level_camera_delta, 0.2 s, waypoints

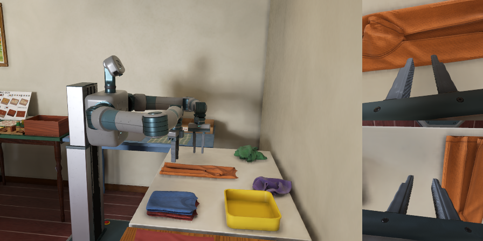R -24 562 1548, -1 100 1, 26 -1 96, 38. L 113 579 1730, -2 99 -14, -99 0 13, 36. Base. Camera 1472, 0 22 98, 100 -2 0

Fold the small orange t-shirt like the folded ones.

R488505508502518501500 L479501505500500500500 B500500500
